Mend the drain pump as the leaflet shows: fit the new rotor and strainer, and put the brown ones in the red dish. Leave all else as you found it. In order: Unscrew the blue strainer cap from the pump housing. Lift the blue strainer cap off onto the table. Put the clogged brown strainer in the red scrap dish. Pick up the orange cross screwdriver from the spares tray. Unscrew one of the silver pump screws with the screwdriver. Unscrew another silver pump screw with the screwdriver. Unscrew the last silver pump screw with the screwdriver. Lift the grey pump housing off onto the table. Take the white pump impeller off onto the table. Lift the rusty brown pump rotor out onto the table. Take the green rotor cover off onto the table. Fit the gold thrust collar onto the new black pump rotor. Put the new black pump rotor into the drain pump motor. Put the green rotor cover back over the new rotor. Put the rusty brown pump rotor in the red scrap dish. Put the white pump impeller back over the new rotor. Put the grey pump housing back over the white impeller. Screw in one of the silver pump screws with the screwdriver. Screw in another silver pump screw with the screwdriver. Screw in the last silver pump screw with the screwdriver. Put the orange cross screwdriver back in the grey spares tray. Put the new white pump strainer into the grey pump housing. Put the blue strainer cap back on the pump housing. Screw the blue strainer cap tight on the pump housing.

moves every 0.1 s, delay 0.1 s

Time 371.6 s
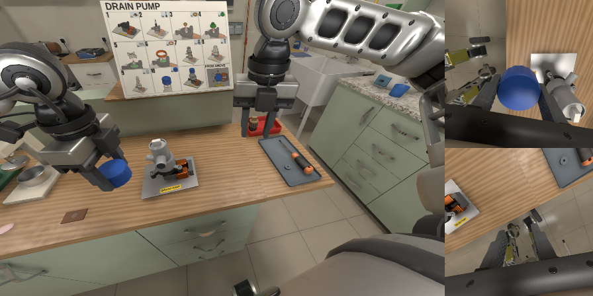C544 R519556319500600500600500494040e590515312 L440569300500600500477500597058e386525254 E480544

L504485510501448500500
L504487512500448500500
L505489515500448500500e509488510
L506491517500448500500e510489511
L506494519501448500500e512490512
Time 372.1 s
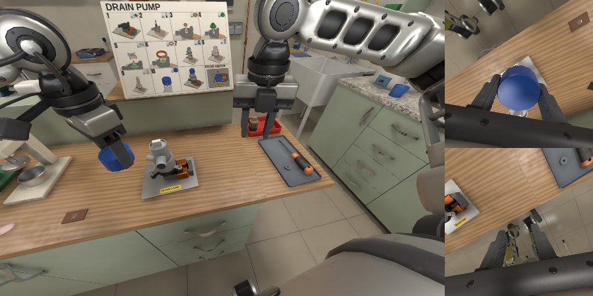C544 R519557319500600500600500494040e590516312 L443563307500600500406500534058e391520259 E480544

L507496521501448500500
L508497524500448500500
L509498525500448500500
L509499525501448500500
L509500525501448500500
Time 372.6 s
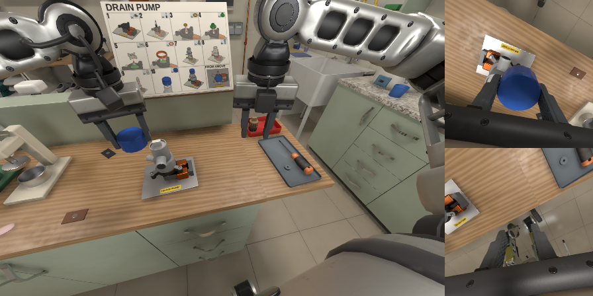C544 R519557319500600500600500494040e590516312 L447561321500600500426500433058e399516267 E480544

L508500525500448500500
L508501524500448500500
L507506519501449500500
L505510513501452500500
L502512507500459500500
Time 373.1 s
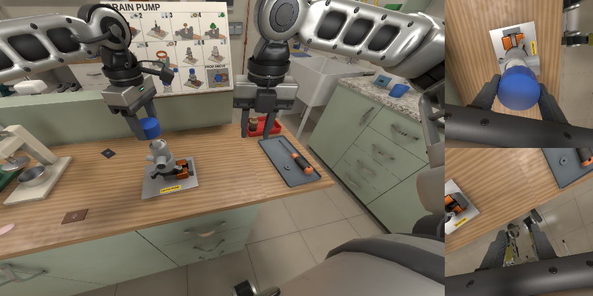C544 R519557319500600500600500494040e590516312 L451563331500600500504500400058e408516273 E480544

L501512503500467500500
L500509501501477500500
L499506500500485500500
hold
L501501500500498500500
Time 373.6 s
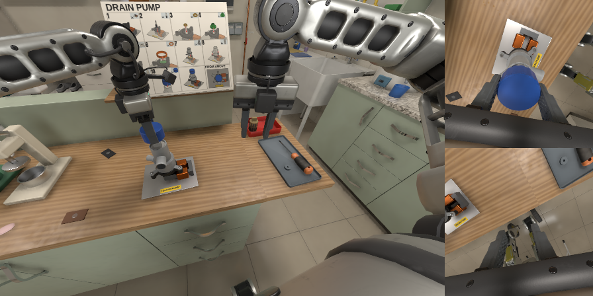C544 R519557319500600500600500494040e590516312 L451568332500600500542500409058e409517274 E480544

hold
L500500500
hold
L500502500
L500505500
L500506500
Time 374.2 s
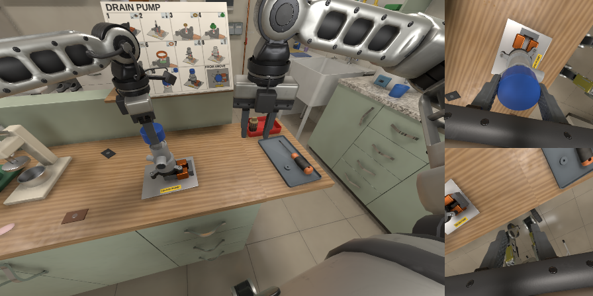C544 R519557319500600500600500494040e590516312 L451569332500600500542500409058e408518274 E480544

L500505500
L500505499
L500505499
L500505500
L500506500
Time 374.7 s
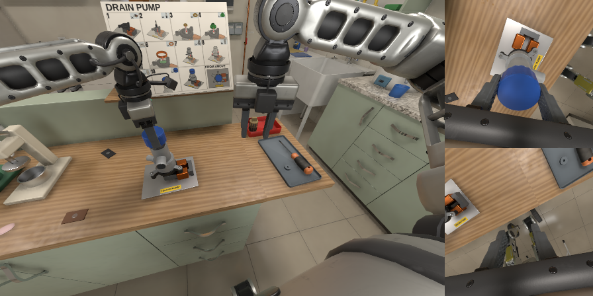C544 R519557319500600500600500494040e590516312 L451572332500600500542500409058e408519274 E480544

L500506500
L500505500
L500504500
L500503500
L500503500
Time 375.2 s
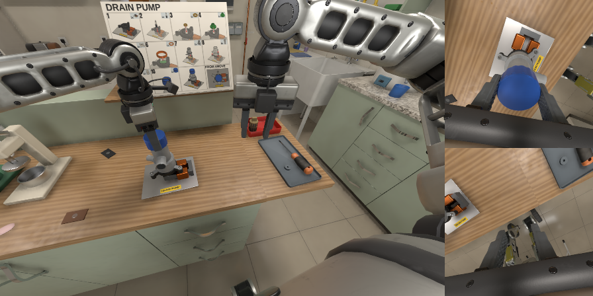C544 R519557319500600500600500494040e590516312 L451574332500600500542500409058e408520274 E480544

L500504500
L500505500
L500505500
L500503500
hold
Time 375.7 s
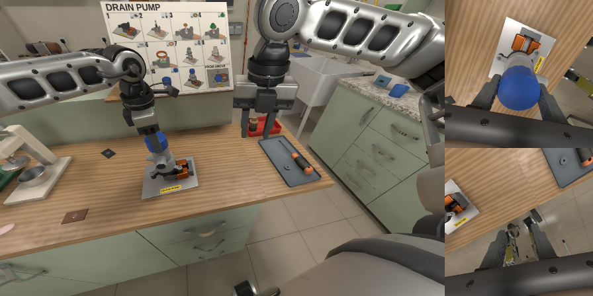C544 R519557319500600500600500494040e590516312 L451577332500600500542500409058e408521274 E480544

hold
L500500500500523500500
L500500500500547500500
L500501500500555500500
L500501500500555500500
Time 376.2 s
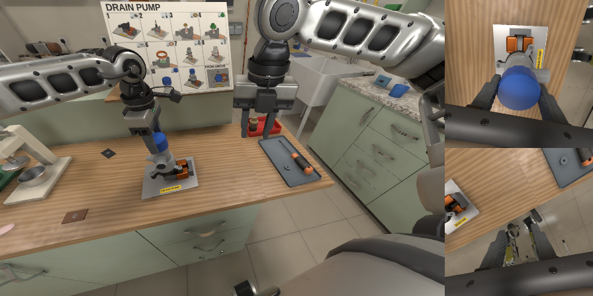C544 R519557319500600500600500494040e590516312 L451577332500600500478500403058e408522274 E480544

L500501500500555500500
L500501500500555500500
L500501500500555500500
L500501500500555500500
L500501500500555501500e500497499
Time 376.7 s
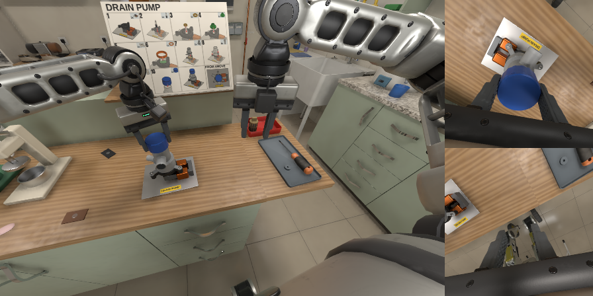C544 R519557319500600500600500494040e590516312 L451577332500600500405500470058e407524274 E480544

L500501500500555501500
L500501500500556501500
L500501500500556501500
L500501500500555501500
L500501500500555501500
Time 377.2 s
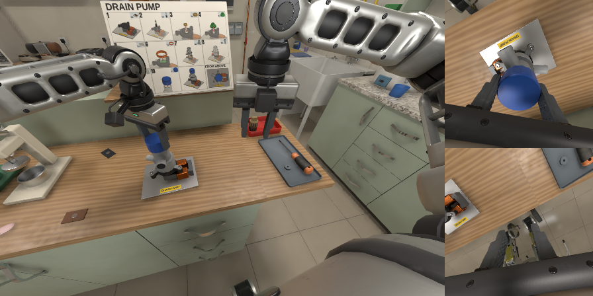C544 R519557319500600500600500494040e590516312 L451577332500600500426500568058e408524275 E480544

L500501500500556500500
L500501500500556500500
L500501500500555500500
L500501500500555500500
L500501500501555500500
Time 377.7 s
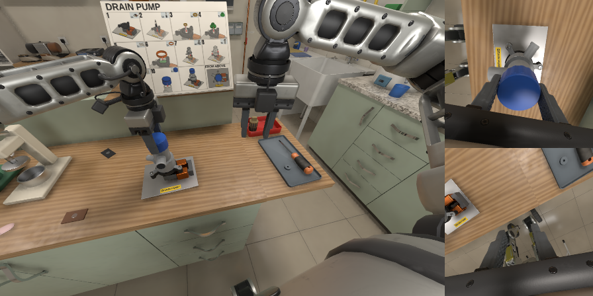C544 R519557319500600500600500494040e590516312 L451577332500600500512500599058e408525275 E480544

L500501500500555500500
L500501500500555500500
L500501500501556500500
L500501500500556500500
L500501500500555500500
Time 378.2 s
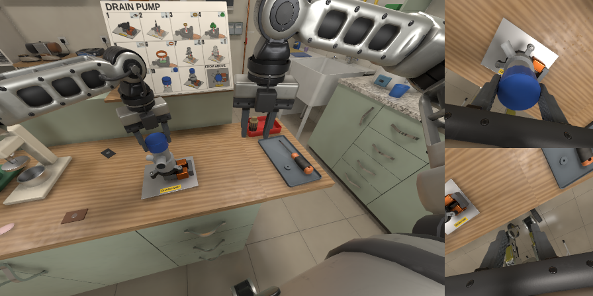C544 R519557319500600500600500494040e590516312 L451577332500600500592500539058e408526275 E480544

L500501500500555500500
L500501500500552500512
L500500500500532500500
L500499500500507500500
L500499500500477500500
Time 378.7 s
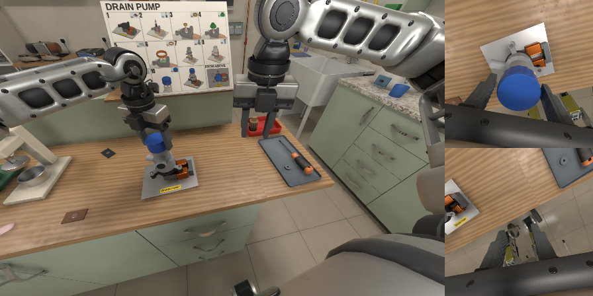C544 R519557319500600500600500494040e590516312 L451577332500600500596500473070e408527275 E480544

L500500500500453500500
L500500500500443500500
L500500500500441500500e500495500
L500500500501441500500
L500500500501441500500
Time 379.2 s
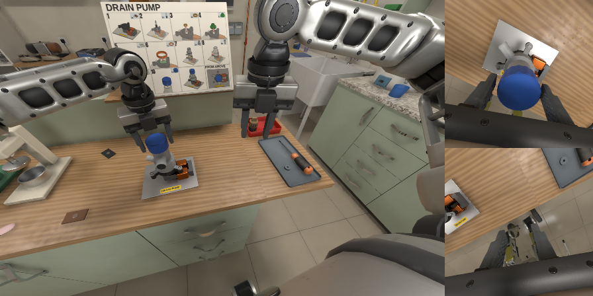C544 R519558319500600500600500494040e590516312 L451578332500600500574500567070e408526275 E480544

L500500500500441500500
L500500501500441500500
L500500500500441500500
L500500500500441500500
L500500500501441500500
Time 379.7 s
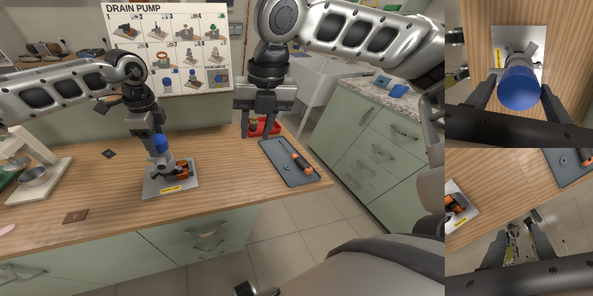C544 R519558319500600500600500494040e590516312 L451578332500600500472500596070e408526275 E480544

L500500500501441500500
L499500500500441500500
L500500500500442500500
L500500500500442500500e500495499
L500500500500441500500
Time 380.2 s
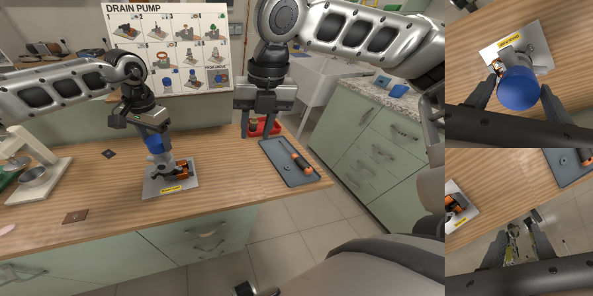C544 R519557319500600500600500494040e590516312 L451577332500600500400500507070e408524275 E480544

L500499500500441500500
L501500500500445500460
L500500500500466500460
L500500500500488500460
L500500500501498500490
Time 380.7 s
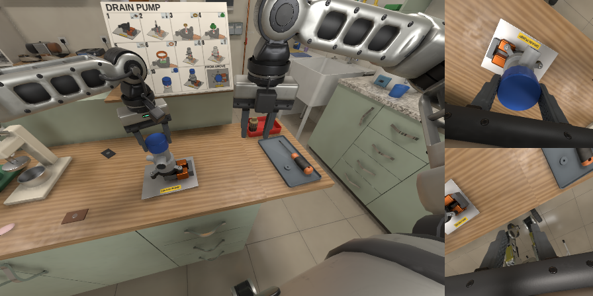C544 R519557319500600500600500494040e590516312 L451577332500600500416500446059e408523275 E480544

L500500500500504500490
L500500500500525500490
L500501500500547500500
L500501500500557500500
L500501500500559500500
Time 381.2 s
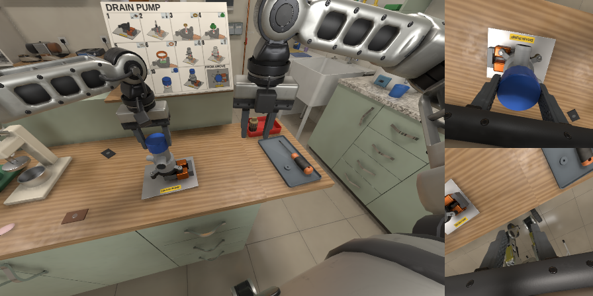C544 R519557319500600500600500494040e590516312 L451577332500600500401500512058e408524275 E480544

L500501500500559500500
L500501500500559500500
L500501500500559500500
L500501500500559500500
L500501500500559500500
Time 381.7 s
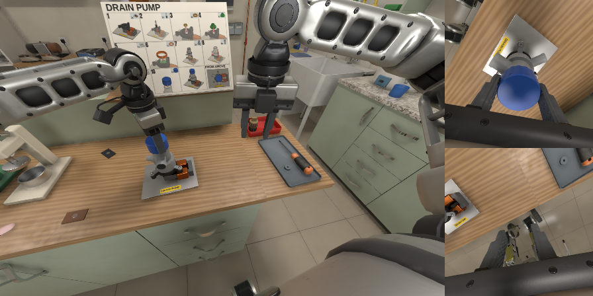C544 R519557319500600500600500494040e590516312 L451578332500600500468500595058e407525275 E480544

L500501500500559500500
L500501500500559500500
L500501500500559500500
L500501500500559501500
L500501500500559501500
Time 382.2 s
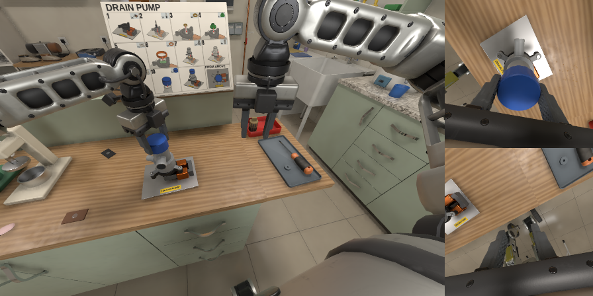C544 R519557319500600500600500494040e590516312 L451578332500600500562500578059e407526275 E480544

L500501500500559501500
L500501500500559501500
L500501500500559501500
L500501500500555501500
L500501500500534501500
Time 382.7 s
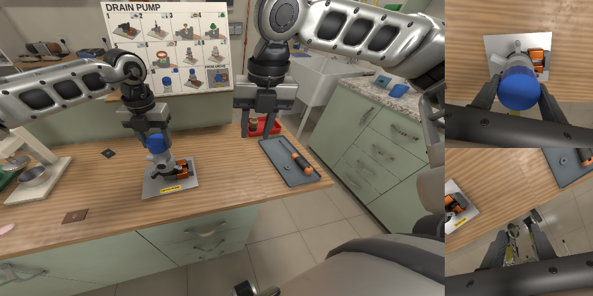C544 R519557319500600500600500494040e590516312 L451578332500600500598500481058e408527275 E480544

L500501500500512501500
hold
hold
L500501500500500501511
L500500500
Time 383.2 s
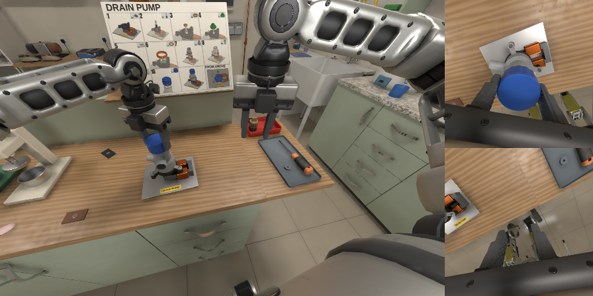C544 R519557319500600500600500494040e590516312 L451578332500600500595500470063e408527275 E480544

hold
hold
L499500500500495500500
L499500500500475500500
L500500500501453500500
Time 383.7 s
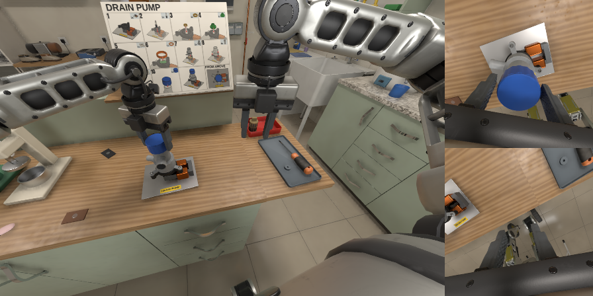C544 R519557319500600500600500494040e590516312 L451578332500600500599500486069e408527275 E480544

L500500500501443500500e498495498
L500500500500442500500
L500499500500442500500
L500500500500441500500
L500500500500441499500
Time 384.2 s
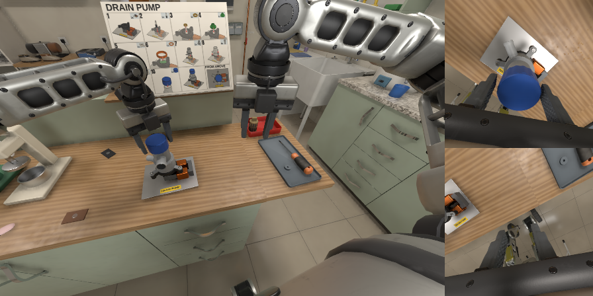C544 R519557319500600500600500494040e590516312 L451578332499600500558500581069e408526275 E480544

L500500500500441499500
L500500500500441500500
L500500500500441500500
L500500500500441500500
L500500500500442500500
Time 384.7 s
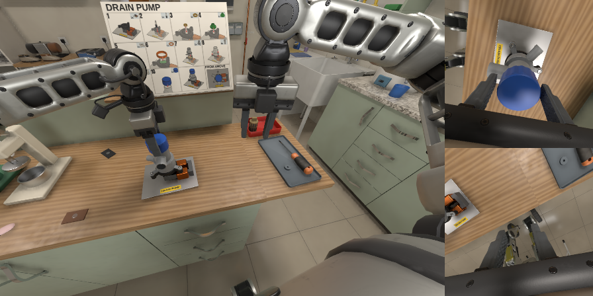C544 R519557319500600500600500494040e590516312 L451578332500600500443500582069e407525275 E480544

L500500500500442500500
L500500500500441500500
L500500500500441500500
L500500500500441500500
L500500500500441500500
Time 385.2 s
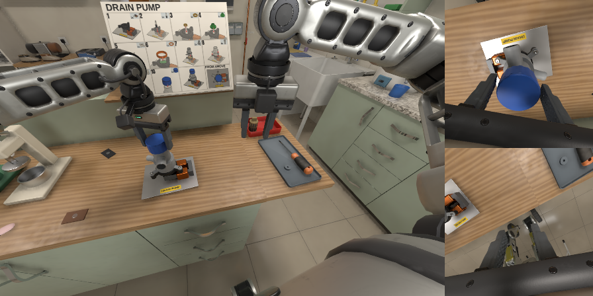C544 R519557319500600500600500494040e590516312 L451578332500600500401500485069e407525274 E480544

L500500500500442500500
L500500500500442500500e501493500
L500500500500445500460
L501500500500466500460
L500500500500488500460
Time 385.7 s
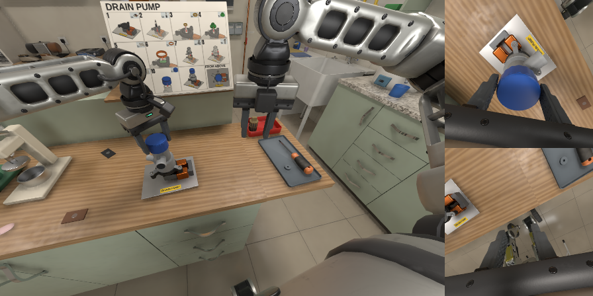C544 R519557319500600500600500494040e590516312 L451578332500600500446500416058e408522274 E480544

L500500500500498500490
L500500500500504500490
L500500500500523501490
L500500500500543501500
L500501500500553501500
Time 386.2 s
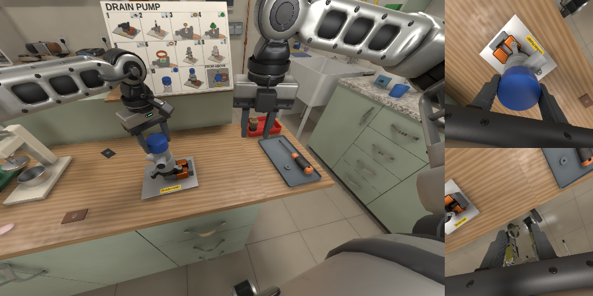C544 R519557319500600500600500494040e590516312 L451578332500600500416500446058e408523274 E480544

L500501500500554501500
L500500500500554501500
L500500500500554501500
L500500500500554501500
L500500500500554501500
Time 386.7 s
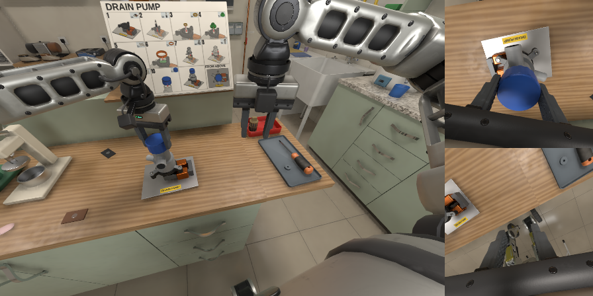C544 R519557319500600500600500494040e590516312 L451578332500600500406500534058e408524275 E480544

L500500500500554501500
L500500500500554500500
L500500500501555500500
L500500500501555500500
L500500500501554500500
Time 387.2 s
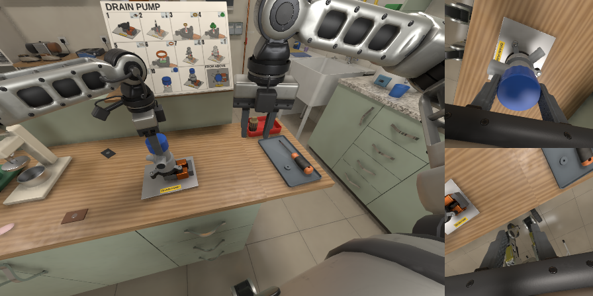C544 R519557319500600500600500494040e590516312 L451578332500600500491500600058e408526275 E480544

R500500500 L500500500501554500500
L500500500501554500500
L500500500501550500500
L500500500500531500500
L500500500500511500500
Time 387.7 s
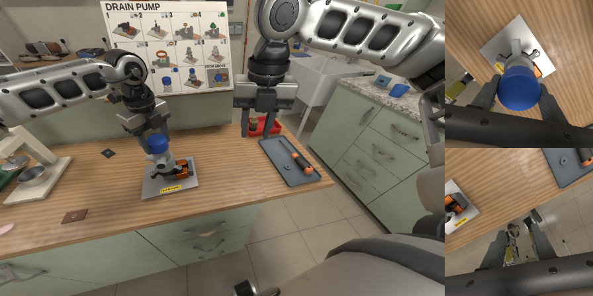C544 R519557319500600500600500494040e590516312 L451578332500600500563500578058e408526275 E480544

hold
hold
L500500500500506500500
L500500500500512500500
L500500500500513500500
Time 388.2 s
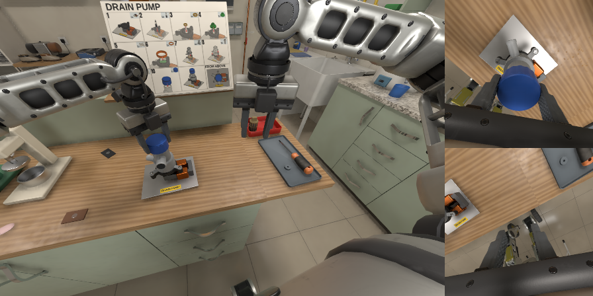C544 R519557319500600500600500494040e590516312 L451578332500600500573500569058e408526275 E480544

L500500500500513500500
L500500500500514500500
L500500500500514500500
L500500500500513500500
L500500500500513500500
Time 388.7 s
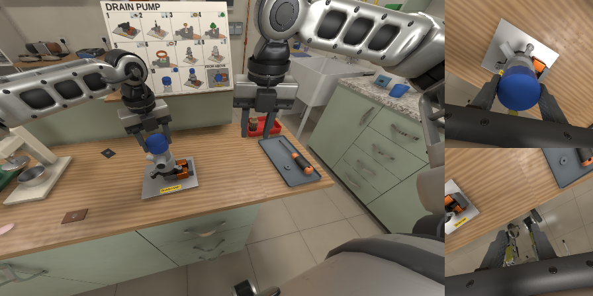C544 R519557319500600500600500494040e590516312 L451578332500600500586500551058e408527275 E480544

L500500500500514500500
L500500500500514500500
L500500500500512500500
L500500500500499500500
hold
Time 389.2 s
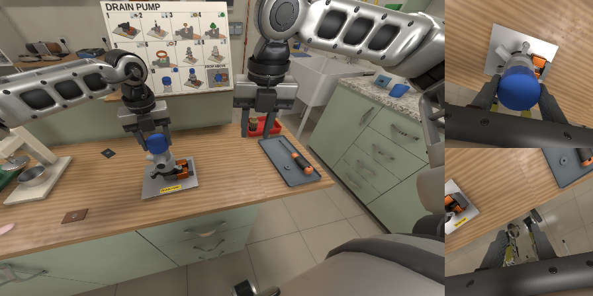C544 R519557319500600500600500494040e590516312 L451578332500600500593500537058e408527275 E480544

L500500500500496500500
hold
hold
L500500500500497500519
hold
hold
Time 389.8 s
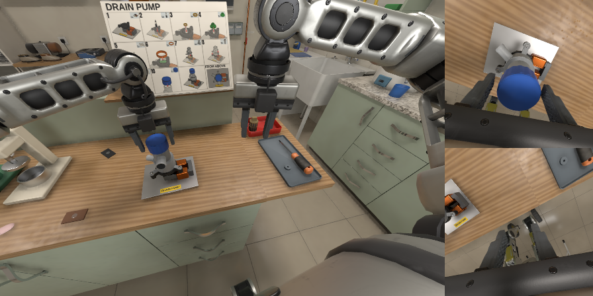C544 R519557319500600500600500494040e590516312 L451578332500600500592500539077e408527275 E480544

hold
L500499500
L500491500
L500480500
L500469499
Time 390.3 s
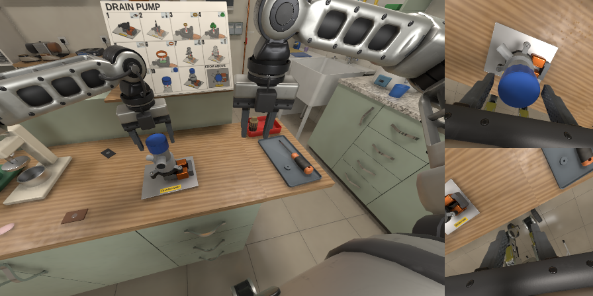C544 R519557319500600500600500494040e590516312 L451574332500600500592500540077e408525275 E480544

L499463496500499500500
L496467483500493500500
L491475467500485500500
L488483457500481500500
L488489453500479500500
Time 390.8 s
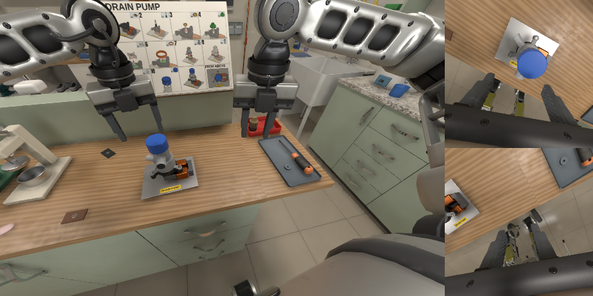C544 R519557319500600500600500494040e590516312 L447558317500600501580500560077e400517268 E480544

L488491452500479500500
L487491451499479499500
L487491451499478499500
L487491451499478500500e477493465
L487491451499479500500
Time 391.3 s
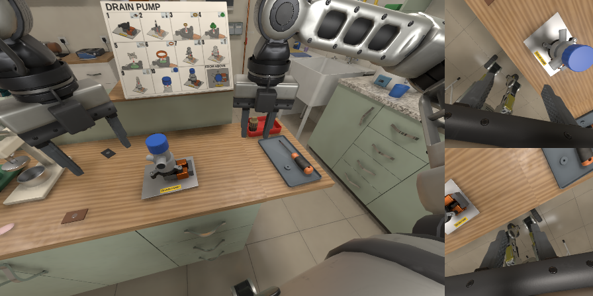C544 R519557319500600500600500494040e590516312 L440553290500600501550499586077e385515250 E480544

L487492451499479500500
L488492453499479500500
L489492458499481500500
L492494468499486500500
L495497478499491500500
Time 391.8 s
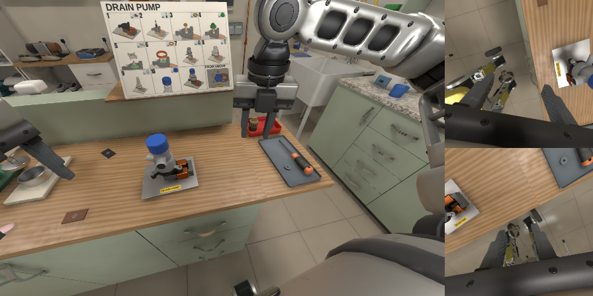C544 R519557319500600500600500494040e590516313 L435549270500600501521499598077e378514232 E480544

L498498489499495500500
hold
L500500500
hold
hold
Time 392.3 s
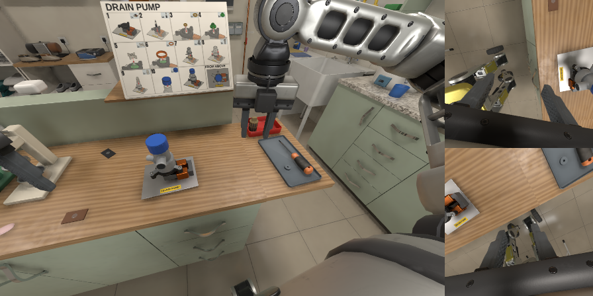C544 R519557319500600500600500494040e590516312 L434548267499600500517500599077e377514229 E480544

hold
hold
hold
hold
hold
